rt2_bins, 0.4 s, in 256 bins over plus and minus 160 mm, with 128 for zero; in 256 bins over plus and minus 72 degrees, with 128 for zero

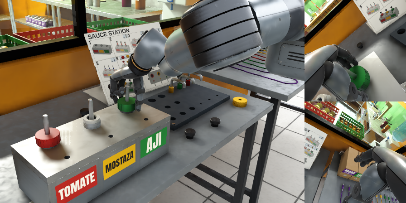R 431 -396 466, -1 0 -100, 90 -43 -1, 96, tips 17 -13 122, 29 106 123, 6 107 125, -18 107 121. L 460 273 151, 2 0 -100, -99 12 -2, 66, tips 17 -5 124, 27 -88 125, 6 -88 125, -13 -40 67. Base. Camera -67 907 543, 51 -74 -43, -82 -58 3

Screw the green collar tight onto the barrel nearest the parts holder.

0 128 128 128 128 128 128 0 128 128 128 128 128 128 128 128 128 128 128 128 128 129 128 128 128 148 79 128 128 128 128 128 128 128 128 128 128 128 128 128 128 128
